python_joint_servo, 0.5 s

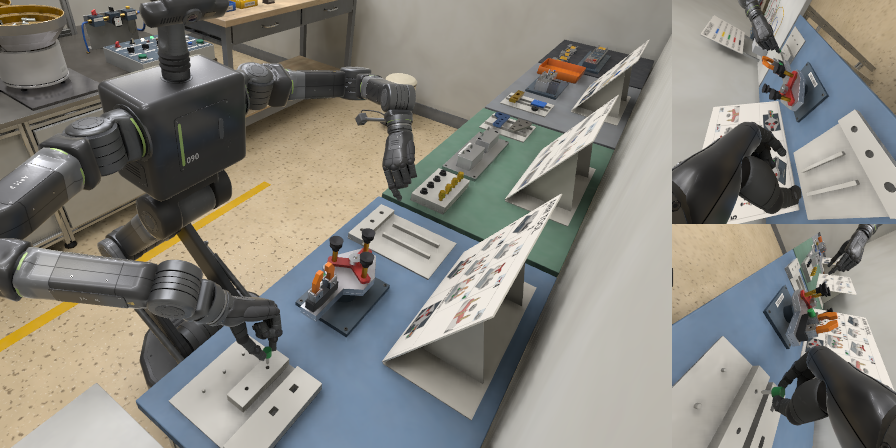R joints 98 67 -102 105 107 -40 -67, 509 -255 928, 47 -5 -88, 8 100 -1, 2, tips 15 35 124, 16 60 125, 7 44 65, -10 41 58, -22 41 52. L joints 74 68 -59 111 92 -62 -43, 490 262 1005, 41 11 -91, -26 97 0, 29, tips 15 -16 125, 15 -77 125, 7 -43 74, -10 -40 66, -22 -39 59. Torso joints 267. Base. Camera 847 -593 1613, -42 66 -63, 81 58 7
right.servo_j([1.710, 1.175, -1.782, 1.835, 1.860, -0.689, -1.163])
right.gripper.move(0.002)
right.move_thumb(0.015, 0.035, 0.124)
right.move_index(0.016, 0.060, 0.125)
right.move_middle(0.007, 0.044, 0.065)
right.move_ring(-0.010, 0.041, 0.058)
right.move_little(-0.022, 0.041, 0.052)
left.servo_j([1.298, 1.190, -1.021, 1.939, 1.610, -1.077, -0.757])
left.gripper.move(0.029)
left.move_thumb(0.015, -0.016, 0.125)
left.move_index(0.015, -0.077, 0.125)
left.move_middle(0.007, -0.043, 0.074)
left.move_ring(-0.010, -0.040, 0.066)
left.move_little(-0.022, -0.039, 0.059)
torso.move(0.267)
base.move(0.000, 0.000, 0.000)

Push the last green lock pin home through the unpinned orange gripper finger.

right.servo_j([1.794, 1.225, -1.824, 2.083, 1.456, -0.613, -1.111])
right.gripper.move(0.000)
right.move_thumb(0.017, 0.054, 0.118)
right.move_index(0.018, 0.042, 0.118)
right.move_middle(0.007, 0.045, 0.062)
right.move_ring(-0.010, 0.043, 0.056)
right.move_little(-0.021, 0.041, 0.052)
left.servo_j([1.296, 1.189, -1.023, 1.939, 1.609, -1.075, -0.758])
left.gripper.move(0.030)
left.move_index(0.015, -0.078, 0.125)
left.move_middle(0.006, -0.044, 0.075)
left.move_little(-0.021, -0.039, 0.059)
torso.move(0.268)
